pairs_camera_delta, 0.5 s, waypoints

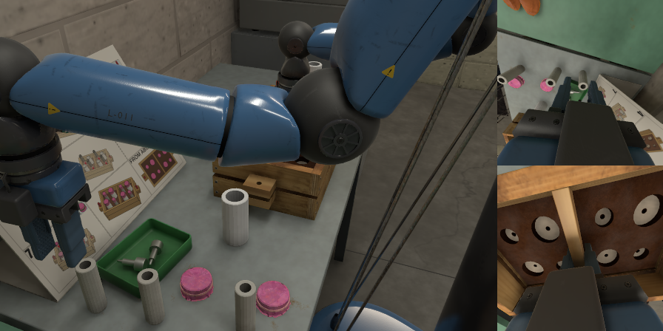R 96 -68 972, -1 83 56, 36 -52 77, 19. L -234 104 517, 0 83 55, -96 -15 22, 35. Base. Camera 555, 0 -83 -55

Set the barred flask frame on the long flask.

R: position x=+0 y=+9 z=+6 rotation rx=+0.4 ry=+0.3 rz=-0.3 grip=-19 | L: position x=+0 y=+0 z=+0 | base forward=+0 left=+0 turn_left=+0.0
